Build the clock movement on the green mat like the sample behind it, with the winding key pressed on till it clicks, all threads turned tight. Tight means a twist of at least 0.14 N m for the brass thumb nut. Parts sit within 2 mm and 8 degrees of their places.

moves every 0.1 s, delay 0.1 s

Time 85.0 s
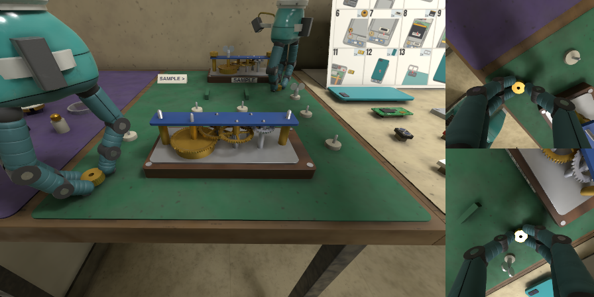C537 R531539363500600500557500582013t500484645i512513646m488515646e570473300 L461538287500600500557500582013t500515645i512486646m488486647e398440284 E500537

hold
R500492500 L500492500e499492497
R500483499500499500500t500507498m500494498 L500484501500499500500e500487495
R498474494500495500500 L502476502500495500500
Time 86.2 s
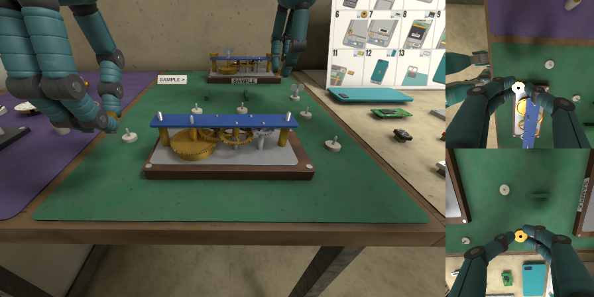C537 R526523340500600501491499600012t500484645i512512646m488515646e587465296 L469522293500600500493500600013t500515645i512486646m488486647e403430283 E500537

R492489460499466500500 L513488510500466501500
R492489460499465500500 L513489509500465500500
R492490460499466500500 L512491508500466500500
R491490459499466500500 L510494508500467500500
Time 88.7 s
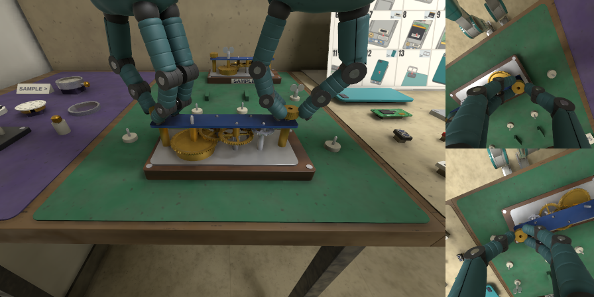C537 R519524300500600500405500532012t500484645i512512646m488515646e593467294 L479524301500600500417500556013t500515645i512486646m488486646e415428288 E500537

R499500500500555499500i500493498m500492497 L500500501500552500500
R499500501500556499500 L501500501500552499500e498506502
R499500501500556500500 L501500501500552499500
R499500501500555500500 L501500500501552499500
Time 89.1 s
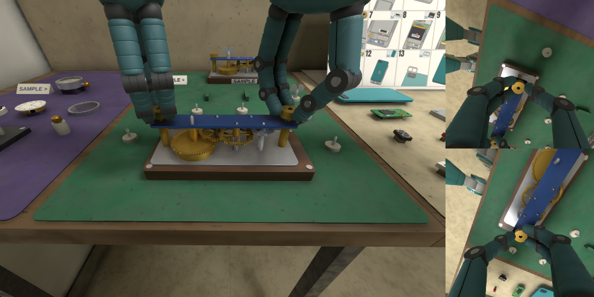C537 R518524299501600500457500590012t500484645i512512646m488515646e593468294 L479524301500600499478501598012t500515645i512486646m488486646e414432289 E500537

R499500501500555500500 L501500500501552499500e497505501
R499500501500555500500 L501500500500552500500
R500500501500555499500 L500500500500552500500
R500500501500556499500 L500500500500552499500e499505501
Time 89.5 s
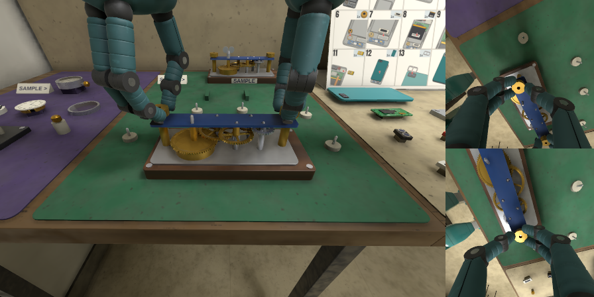C537 R518524300500600500526500597012t500484645i512512646m488515646e593469294 L480524301500600500544500590012t500515645i512486646m488486646e413434290 E500537

R500500501500555499500e500499500 L500500500500551499500
R500500501501555500500 L500500499501552499500
R500500501501555500500 L500500499501552499500
R500500501500555500500 L500500499500552500500
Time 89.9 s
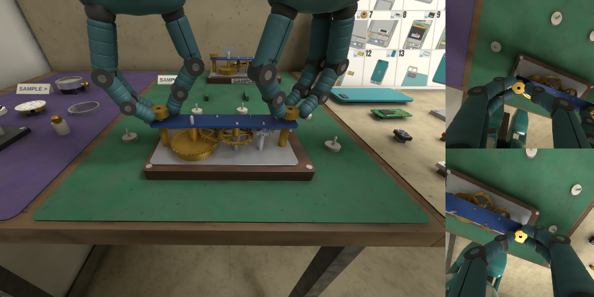C537 R518524300500600501593500538012t500484645i512512646m488515646e592469294 L480524301500600500597500525012t500516645i512487646m488486646e412436290 E500537

R500500501499556500500 L500500499500552500500e499504501
R500500500500556500500 L500500499500552499500
R500500500500555499500 L499500499500552499500
R500500500500555499500 L499500499500553500500e498502500
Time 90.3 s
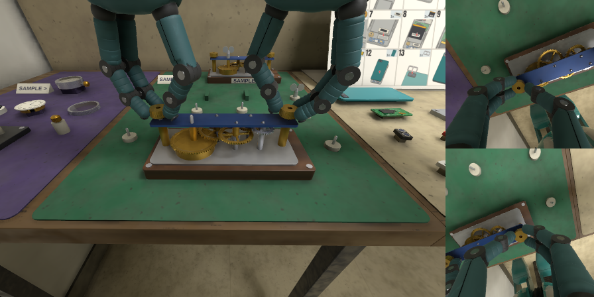C537 R518524300500600500590500457012t500484645i512512646m488515646e593471294 L480524300500600500587500451012t500516646i512487646m488486646e411438291 E500537

R500500500500555500500 L499500499501552500500
R500500500500556500500 L499500500500552499500
R500500500500555500500 L499500500500552499500e497504500
R500500500500555500500 L499500500500552499500
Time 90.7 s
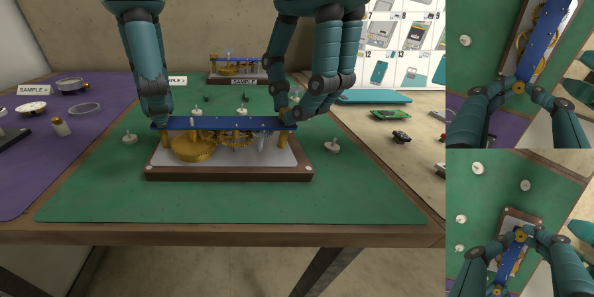C537 R518525300500600500531500405012t500485645i512512647m488515646e592473293 L480525300500600500528500404012t500516646i512487646m488486646e410441291 E500537

R500500500500555500500 L499500500500552500500
R500499500500555500500 L499500500500552500500e498501500
R500499500500555500500 L499500500501552499500t500489495m500507497
R500500499500556499500t500507497i500495498m500494498 L498500501500552499500t500492497i500505498m500506498
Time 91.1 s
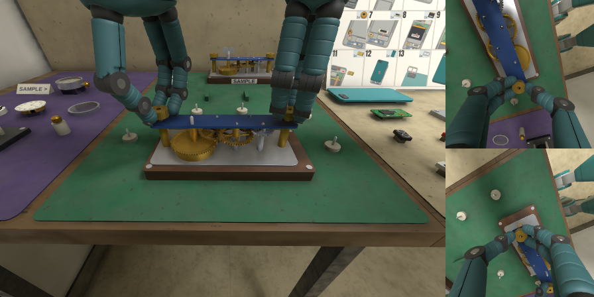C537 R519524300500600500452500412012t500485645i512512647m488515646e593474293 L479524300500600500453500412012t500516646i512487646m488486646e409442291 E500537

R499500500500556499500t500502499i500498499m500498499 L499500501500552500500t500497499i500502499m500502499
R499500500500548500500t500499500i500501500m500501500e500500501 L499500501500545500500t500501500i500499500m500499500e500501500
R500500501500510500500t500498500i500502500m500502500 L499500501500508500500t500503500i500498500m500498500
R500499501500469500500t500498500i500503500m500503500 L500499500500468500500t500504500i500497500m500497500
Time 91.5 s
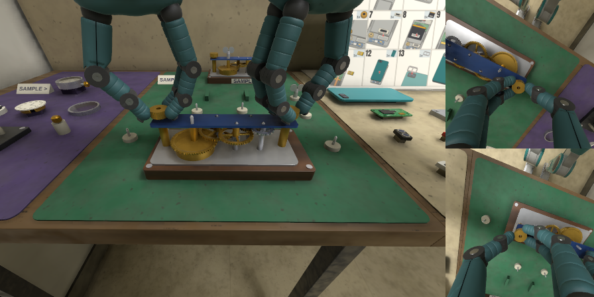C537 R519524300500600500407500464014t500483645i512513647m488516646e593475293 L479524300500600500409500459015t500517646i512485647m488485646e408443291 E500537

R500499502500448500500 L500499500500448501500e501494499
R500500501500444501500 L501500500500444501500
R500500501500444501500t500501500m500499500 L501500500500444500500
R500502500500445500500t500501500m500499500 L501501499500444500500i500499500e501497500
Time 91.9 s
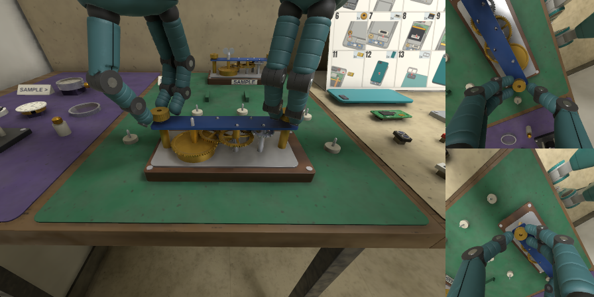C537 R519525300500600500455500411019t500481645i512516647m488518646e593474293 L479524300500600500461500408021t500520646i512483647m488482646e409442290 E500537

R498500500500444500500t500501500i500503500m500500501 L501499500500444501500m500499500
R498500500500444500500t500499500m500501500 L501500500499445501500e503494500
R499499500500445501500 L501499500500445500500
R499500500500444501500 L501500500500444500500
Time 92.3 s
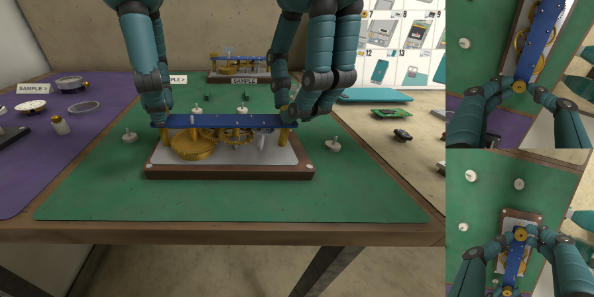C537 R518524300501600500526500403019t500482645i512518647m488518646e592473293 L479524300500600500531500405022t500520646i512482647m488482646e410440291 E500537

R500500499500444500500e500494501 L500501500500444501500e502496500
R499500499500444500500 L500500501500444501500
R500500499500444501500 L501499501500444500500e502494499
R500500499500444501500m500501501 L500500501500444500500
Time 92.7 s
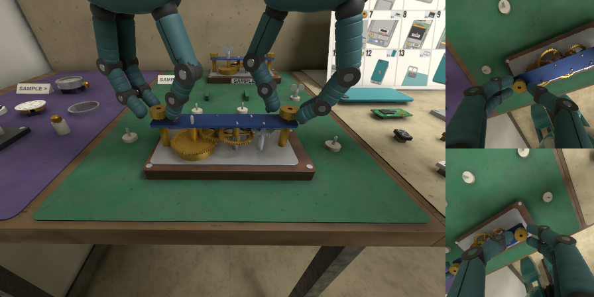C537 R518524300500600500593500463020t500481645i512519647m488518646e592471294 L480524300500600500595500468022t500520646i512482647m488482646e411438290 E500537

R500500499500444500500 L500500501500444501500e502493499
R500500499500444500500 L500500501499444501500
R500500500500444501500 L500500501500444500500
R501500500500444501500 L499501500500443500500e503495499
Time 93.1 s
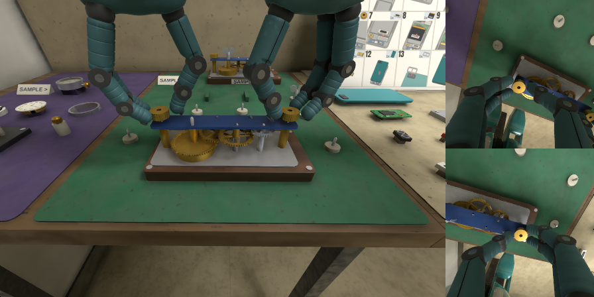C537 R518525300500600500590500543021t500481645i512519647m488519647e592470294 L480524301500600500587500549022t500520646i512482647m488482646e412436290 E500537

R501499499500444500500e501495501 L499500500500444500500
R501499499500444500500 L499500500499444501500
R500499500500444500500 L500499501500444501500
R501502500500444500500 L499501500500444501500e504493499
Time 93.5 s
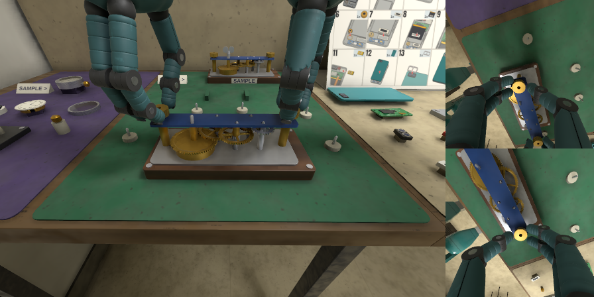C537 R518524300500600500529500596021t500481645i512519647m488519647e593468294 L479524301500600500523500597022t500520646i512482647m488482646e413433290 E500537

R501501501500444501500 L499500500500444500500
R501500501500444501500 L500499500499444500500
R500500500500444500500 L499500499499444501500e504491498
R500500500500444500500t500503501i500495500m500495500 L499500500500444501500t500495500i500504500m500504500
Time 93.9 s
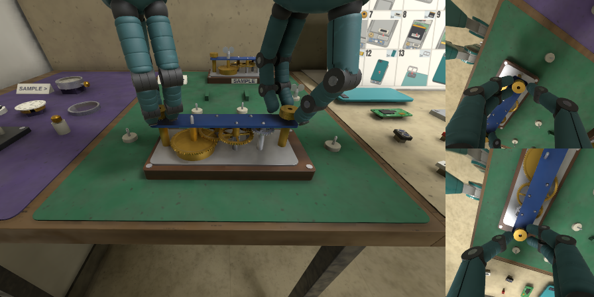C537 R519524300500600500449500586021t500481645i512519647m488519647e593468294 L479524301500600500444500583022t500520646i512482647m488482646e414431289 E500537

R501500500500444500500t500504501m500494500e501495500 L500500499500444501500i500505500m500505500
R501500501500448501500t500504501i500494500m500494500 L500500499500448500500t500495500i500505500
R500500501500467500500t500500499i500494500m500494500 L500500500500467500500t500495500i500499500m500499500
R500500500500488500500t500504498i500497499m500498499 Lt500496498i500502499m500502499
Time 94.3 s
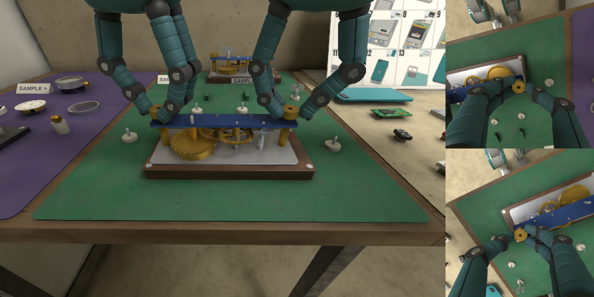C537 R519524300500600500405500533015t500483646i512515647m488515647e594466294 L479524301500600500404500526015t500517646i512485647m488484647e416427288 E500537

Rt500508497i500495498m500496498 Lt500492497i500506498m500506498
Rt500513495i500493496m500494496 L500501500500500500500t500490495i500510496m500509497
R500500500t500513495i500491496m500492497
R499500500500504500500 L500500500500504500500t500489496
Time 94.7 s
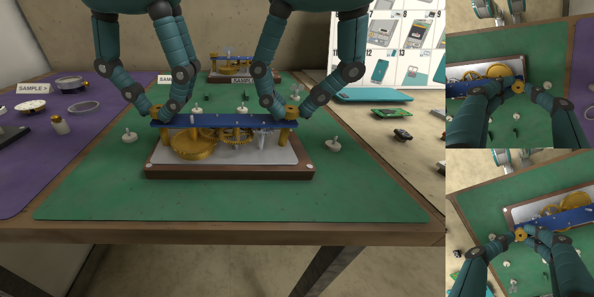C537 R519524300500600500403500522012t500485645i512515647m488513646e594467293 L479524301500600500401500516012t500515645i512485646m488486646e416427288 E500537

R499500499500523500500t500511496 L500500500500523500500i500509497
R499499499500544500500 L500500500500543499500e497505501
R499499499500553500500 L501500500500553499500
R499500499500555500500 L501500500500556499500
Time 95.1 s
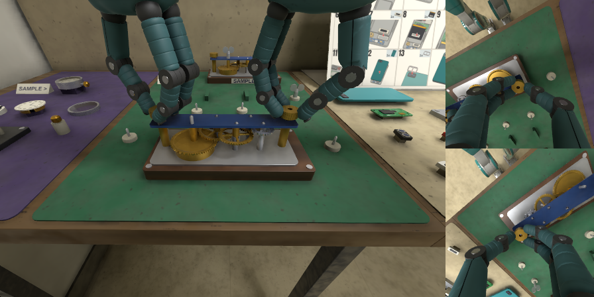C537 R519524300500600500421500561012t500484645i512514646m488513647e593467293 L479524301500600500417500556012t500515645i512485646m488486646e415428288 E500537

R499500500500556500500 L500500500500556500500
R498499500500557500500 L500500500501556500500e497506502
R498500500500556500500 L500500499501556499500
R498500500500556500500 L500500499500556499500t500491496i500508497m500506498e497505501
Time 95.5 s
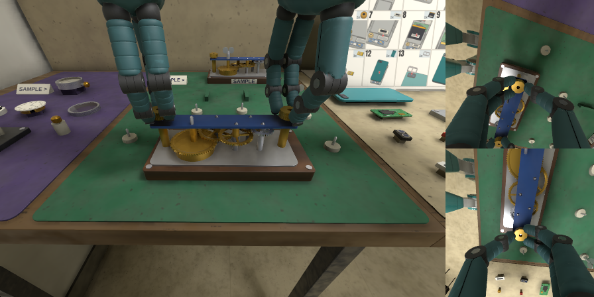C537 R518525300500600500492500600012t500484646i512514646m488513647e593468293 L479524301500600500485500599012t500515645i512486646m488486646e413432289 E500537

R499499501500556500500 L500500499500556500500t500492497i500507498m500505499
R499499501500556500500 L500500499500556500500t500491496m500505498
R499500501500556500500e500499500 L500500500500556499500t500489496i500508498m500506498e498505501
R499500501500556499500 L500500500500556499500t500489495i500508497
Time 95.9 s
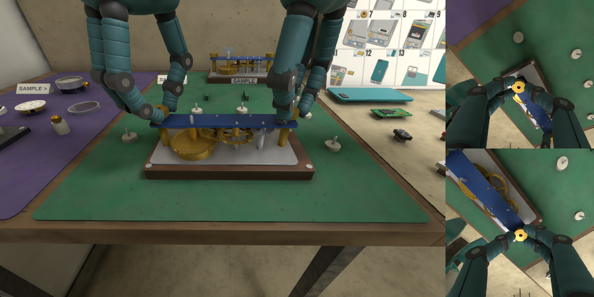C537 R518524300500600500560500580012t500484646i512514646m488513647e593470294 L480524301500600500554500584013t500515646i512486647m488486646e412435290 E500537

R499499502500556499500 L499500500501556499500i500509497
R499499502500556500500 L499500500501556500500t500492497i500506498m500504499e496503500
R500499502500556500500 L499500500500556500500i500506498
R500500502500556500500 L499500500500556500500t500490496i500507497m500505498
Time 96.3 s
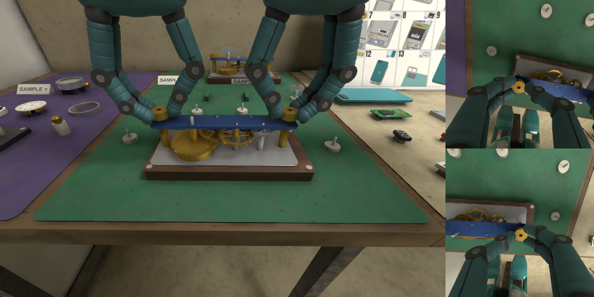C537 R518525300500600500600500501012t500485645i512514646m488513647e592471294 L480525300500600500600500507013t500516645i512486647m488486646e411437290 E500537

R500500502500557499500 L499500500500556499500t500489495i500508497e496504500
R500499501500557499500 L499500500500556499500t500488495m500506498
R501499501500556500500 L499500500500555499500
R501500501500556500500 L499499500501556499500e498504500
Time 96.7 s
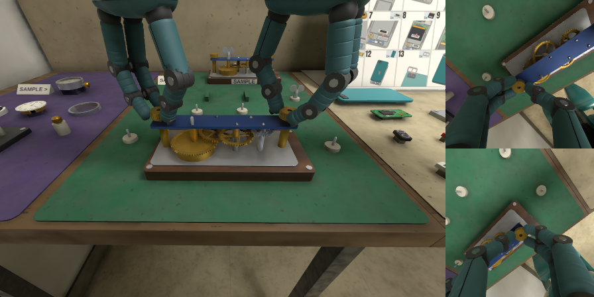C537 R518525300500600500567500426012t500485645i512514647m488513647e592472293 L480524300500600499573500431012t500516645i512486646m488487646e410439290 E500537

R501500501500556499500 L499499500501556499500
R501499500500556499500 L499500500500556500500
R501499500500556499500 L499500501500556500500e499501500
R501500500500556500500 L499499501500556499500
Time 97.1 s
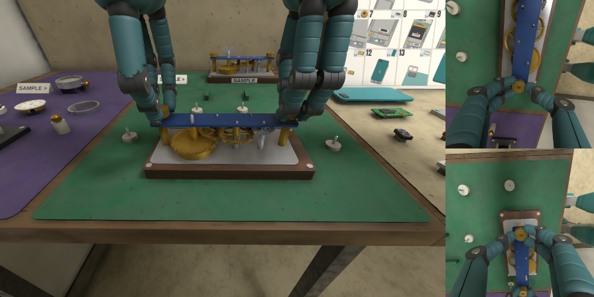C537 R518524300500600500492500400012t500485645i512514647m488513647e592473293 L479524300500600500499500400012t500516645i512486646m488487646e409441291 E500537

R501500500500556500500 L499499501500556499500
R501499499500555499500t500508497i500493498m500494498 L499500501501555500500t500491497i500506498m500504499e498503500
R500499499500556499500t500503499i500498499m500498499 L500500501501556500500t500497499i500502499m500501499
R500500499500549500500t500499500i500501500m500501500 L500499501500549500500t500501500i500499500m500499500
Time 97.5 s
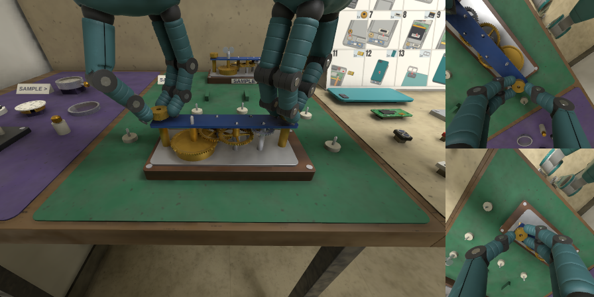C537 R519525300501600500421501438012t500485646i512515647m488513647e593475293 L479524300500600500426500433013t500515645i512485647m488487646e408443291 E500537

R500500500500510500500t500498500i500502500m500502500 L500499500500510500500t500502500i500498500m500498500
R500499500500469500500t500497500i500503500m500503500 L500499499500469500500t500503500i500497500m500497500e500495499
R500499500500448500500t500497500i500503500m500503500 L500500499500449500500
R500500500500445501500m500503500 L501500499499445500500t500502500
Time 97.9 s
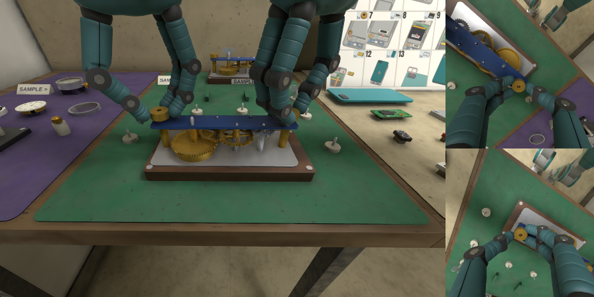C537 R519525300500600500417501444017t500482646i512517647m488515647e592475293 L479524300500600500421500438017t500518646i512483647m488484646e408443290 E500537

R499500501500444500500m500503500 L501500500499444500500i500499500m500498500e502496500
R499500501500444500500e499493502 L501500500500444501500
R499500500500444500500 L501500500500444501500
R499499500500444500500 L501499500500444500500m500499500
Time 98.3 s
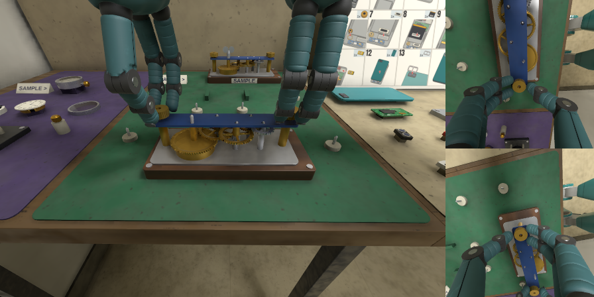C537 R518524301500600500494500400022t500480646i512519647m488519647e592473293 L479524300499600500502500400021t500520646i512482647m488482646e409441291 E500537

R499501499500444500500 L501501500500444500500e502497500
R499500500500444501500 L501500500500444501500
R500500500500444501500 L501500500499444501500e503495500
R500499499500444500500 L500499501500444500500
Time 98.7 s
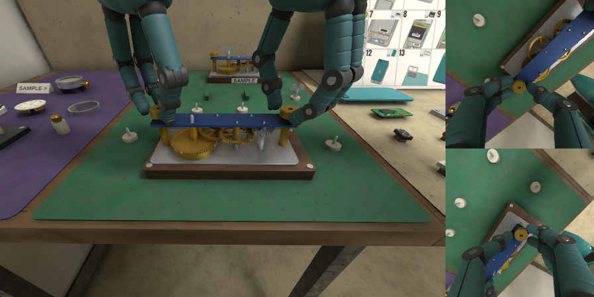C537 R518524300500600500570500428022t500480646i512519647m488519647e592472294 L480524300500600500575500434021t500520646i512482647m488481646e410439291 E500537

R500500499500444500500 L500500501500444500500e503494499
R499500499500444500500e499494501 L500500500500444501500
R500500499500444500500 L500500501500444501500
R500499500500444501500 L500499501500444500500
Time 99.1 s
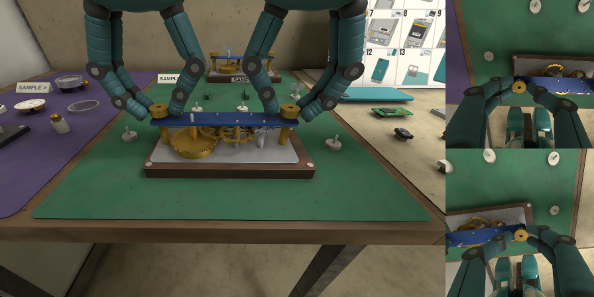C537 R518524300501600500600499503022t500480646i512519647m488519647e592470294 L480523301500600500599500510021t500520646i512482647m488481646e412436290 E500537

R501501499500445500500 L499501500499444500500
R501500499500445500500 L499500501499444501500e502495499
R500500499500444500500 L500500501500444501500
R501500500500444501500 L500500500500444501500
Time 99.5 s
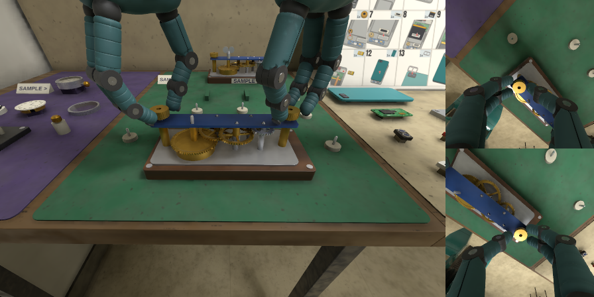C537 R518524300501600500565499576022t500480646i512519647m488519647e593469294 L480524301500600499559501580021t500520646i512482647m488481646e412435290 E500537

R501500500500444501500 L499500500500444500500e503492498
R501500500500444500500 L499500501500444500500
R501500500500444500500 L499500500500444501500
R501500500500444500500e500495500 L499500499499444501500
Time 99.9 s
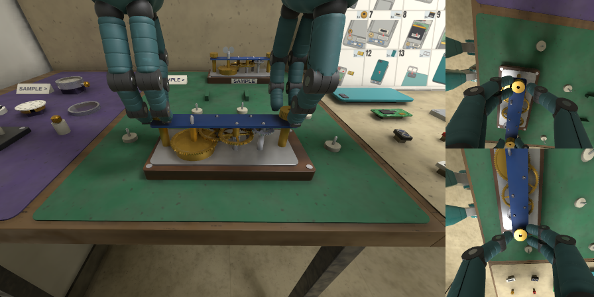C537 R518524300500600500489500599022t500480646i512519647m488519647e593469294 L479524301500600500481500598021t500520646i512482647m488481646e413432289 E500537

R501500501500444500500 L499500499499444501500
R500500501500444500500t500505500i500495500m500495500 L500500500500445501500t500495500i500505500m500504500e505490498
R500501501500444500500t500506500i500494500m500494500 L500501500500444500500t500494500i500506500m500505500
R500500500500448500500t500506500m500494500 L500500499500448500500
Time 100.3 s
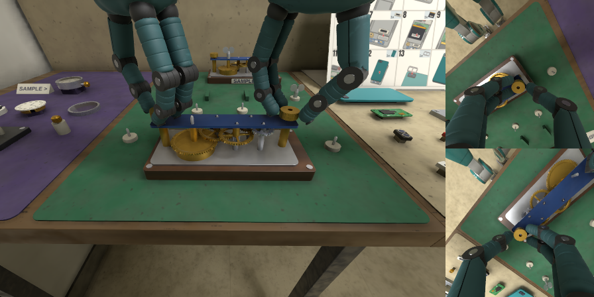C537 R519524300500600500426500567021t500481646i512518647m488519647e593467293 L479524301500600500421500561020t500519646i512482647m488482646e415429289 E500537

R500500500500467500500t500501499m500494499 L500501499500467500500t500499500i500501500m500505500
Rt500504499i500497499m500498499 Lt500496498i500502499m500502499
Rt500508497i500495498m500495498 L500500501500498500500t500492497i500505498m500505498
R500500501500500500500t500511496i500493497m500494497 Lt500488495i500508497m500507497
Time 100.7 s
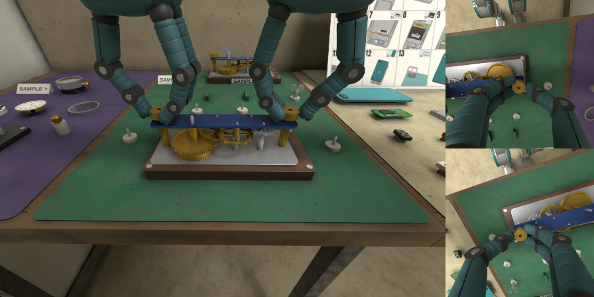C537 R519524300501600500403500523014t500483646i512515647m488514647e593467294 L479524301500600500401500516014t500517646i512486647m488485647e416427288 E500537

Lt500488495i500508497m500508497
Rm500493498 Li500509497
R500500500500504500500t500511495i500493497m500492497 L500500501500504500500m500508497
R500500500500523500500t500512495i500492497 L500500501500523500500i500508497
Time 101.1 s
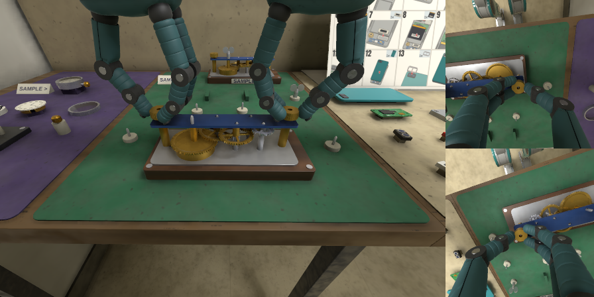C537 R519525300501600500403501523012t500484646i512514647m488514647e593467294 L479524301500600500401500515012t500515645i512487647m488485646e416427288 E500537

R499500500500544500500t500512495m500491497 L500500501500544500500e498504501
R499500500500554500500i500492497e500499500 L501500501500554500500
R499500500500556500500 L501500501500556499500t500492497i500506498m500506498
R499500501500556500500 L501500501500556499500
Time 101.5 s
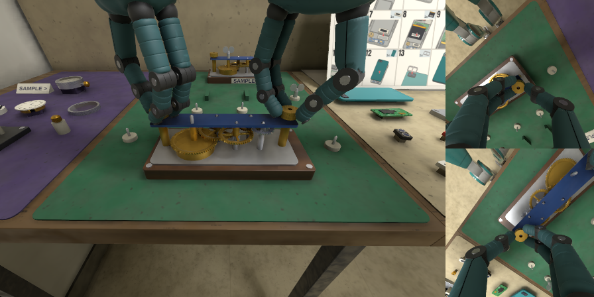C537 R519525300500600500435500576012t500485646i512513646m488514647e593468294 L479524301500600500430500571012t500515645i512487647m488485646e415429289 E500537

R499500501500556500500 L501500500501556499500t500491497
R499499501500555500500 L501500500501556499500t500492497e498505502
R499500500500556500500 L501500500500556500500
R500500501500556500500 L501500500500556500500
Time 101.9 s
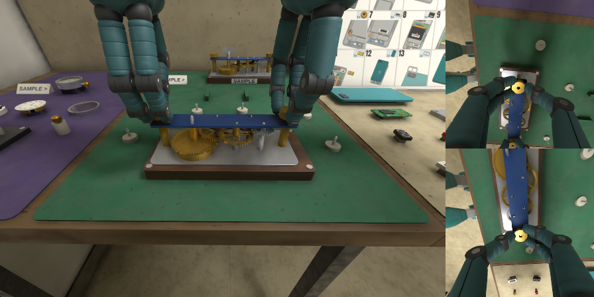C537 R518525300500600500502500600012t500484646i512513646m488514647e593469294 L479524301500600500495500600012t500515646i512487647m488485646e413432289 E500537

R500500501500556499500 L501500499500556499500e499504501
R499500501500556499500 L500500499500556499500
R500499501500556500500 L500500499500556500500
R500499501500556500500 L500500499501556500500
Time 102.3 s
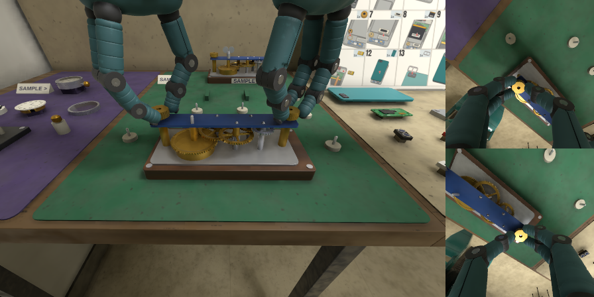C537 R518524300500600500581500558012t500485646i512513646m488514647e592470294 L480524301500600500577500564013t500516646i512487647m488486646e412434290 E500537

R500500501500556499500 L500500499501556499500t500490496m500507498e497503500
R500500501500556499500 L500500499500556499500t500491497i500505498m500505498
R500499501500556500500 L499499499500556500500i500506498m500506498
R500500500500556500500 L499500499500556500500t500490496
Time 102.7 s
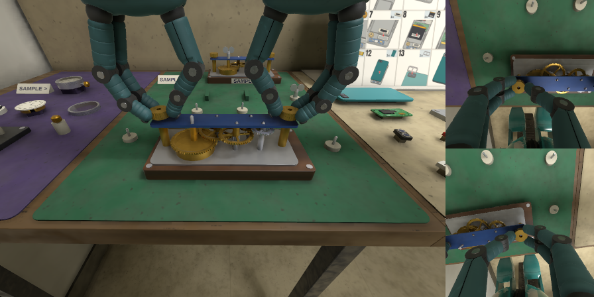C537 R518525300501600500599499490012t500485646i512513646m488514647e592471294 L480524301500600500600500496012t500516646i512487647m488486646e411437290 E500537

R500500500500556500500e500499500 L499500499500556499500t500488495i500507497m500507497e497504500
R500499500500556499500i500493498m500490496 L499500499500556499500
R500499500500556499500 L499499500500556500500
R500500500500556500500 L498499500500556500500m500507497e498503500
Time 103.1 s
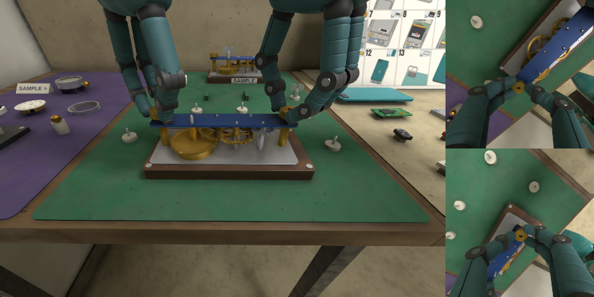C537 R518524300500600500551500414012t500485645i512513647m488514647e592471294 L480524300500600500557500417012t500515646i512487646m488486646e410439291 E500537

R500500500500555500500 L498500500500556499500
R500499500500556500500 L498499500501556499500
R500500500500556499500 L498499501501556499500e499503500
R500500500500556499500 L498499501500556500500
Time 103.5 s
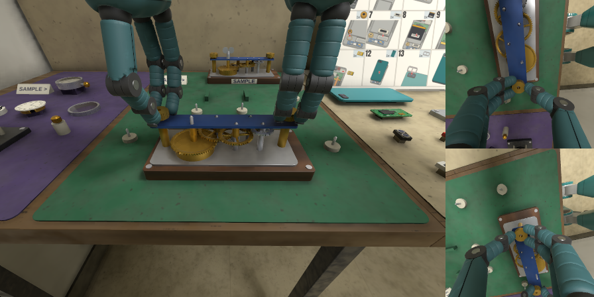C537 R519525300500600500471500404012t500485645i512513647m488514647e593473293 L479524300500600500477500403012t500515646i512487646m488486646e409442291 E500537

R500499500500556500500t500509497i500494498m500492497 L499499501500555500500t500491497i500506498m500506498e499502500
R500499500500555500500t500503499i500498499m500498499 L499499502500555499500t500497499i500502499m500502499
R500500500500548500500t500499500i500501500m500501500 L499499502500549499500t500501500i500499500m500499500
R499500500500511500500t500498500i500502500m500502500 L499499501500511500500t500502500i500498500m500498500e500500500
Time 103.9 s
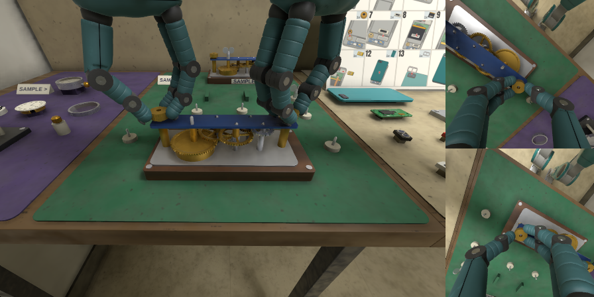C537 R519525300500600500411500455013t500484646i512514647m488514647e593475293 L479524300500600499414500450014t500516646i512486647m488485646e408443291 E500537

R499499501500469500500t500497500i500503500m500503500 L500499500500469501500t500503500i500497500m500497500
R500499501500448500500t500497500i500504500m500504500 L501499500500448501500e502495500
R500499501500444500500 L501499499500444500500m500499500
R500500500500444500500t500499500 L501499499500444500500t500501500i500499500e502494499
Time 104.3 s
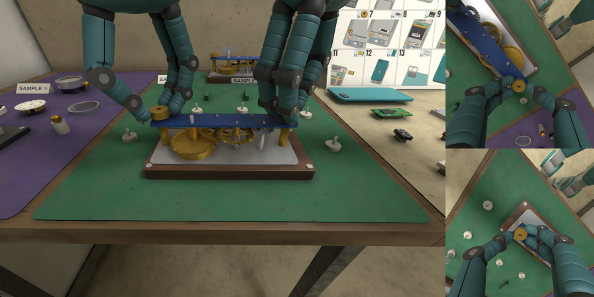C537 R519524300500600500438500422020t500480646i512518647m488518647e593474293 L479524300500600500443499418019t500519646i512483647m488482646e409442291 E500537

R499500500500444500500 L501500500500444501500i500499500m500499500
R499500500500445500500 L501500500500444501500
R499501500500444501500 L500501500500444500500e502494499
R499500500500444501500 L500500500500444500500
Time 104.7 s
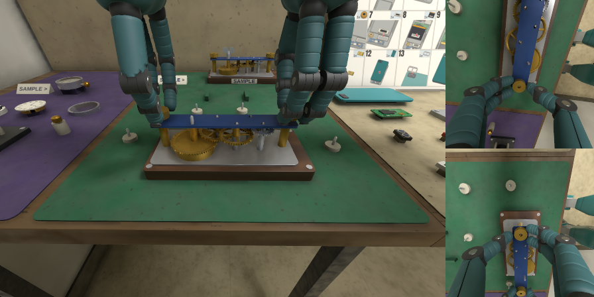C537 R518524300501600500515500401022t500480646i512519647m488519647e592473293 L480524300500600500522500402021t500519646i512482647m488482646e410441291 E500537

R500500499500444500500 L501500500500444500500
R500500499500444500500 L501500500499444501500
R499499500500444501500e501494501 L501500501499444501500e503494500
R500500500500444501500 L500500501500444501500
